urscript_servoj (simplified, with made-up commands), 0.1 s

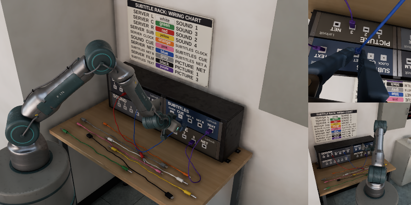R joints 48 46 108 -54 -38 34, 585 -434 179, 83 -17 -54, 28 95 13, 15. Torso joints 232. Base. Camera -739 -980 1170, 76 40 -52, 46 -89 -1
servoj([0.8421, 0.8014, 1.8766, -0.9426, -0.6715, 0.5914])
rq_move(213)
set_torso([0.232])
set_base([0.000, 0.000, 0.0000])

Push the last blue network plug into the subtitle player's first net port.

servoj([0.8469, 0.8425, 1.7679, -1.1193, -0.6755, 0.7238])
rq_move(231)
set_base([0.000, 0.000, -0.0003])
